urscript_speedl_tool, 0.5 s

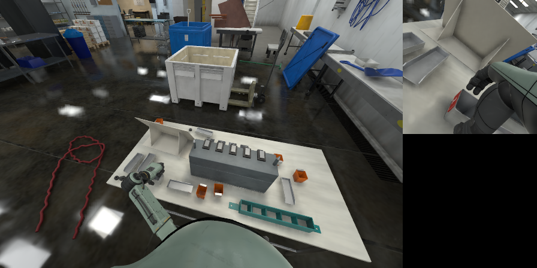R -288 812 429, 3 99 10, 32 -11 94, 78, tips 20 7 149, 31 104 150, 8 105 150, -13 48 79. Base. Head 15 45. Camera 883, 0 71 71, 100 0 0

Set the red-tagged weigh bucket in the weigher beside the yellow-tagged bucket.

speedl(in_tool([0.001, -0.001, 0.003, 0.00, 0.00, 0.00]), a=5)
rq_move(122)
set_thumb([0.001, 0.021, 0.000])
set_index([-0.001, -0.020, 0.000])
set_middle([0.000, -0.021, -0.001])
set_ring([0.000, 0.000, 0.000])
set_base([0.000, 0.000, 0.000])
set_head([0.00, 0.00])
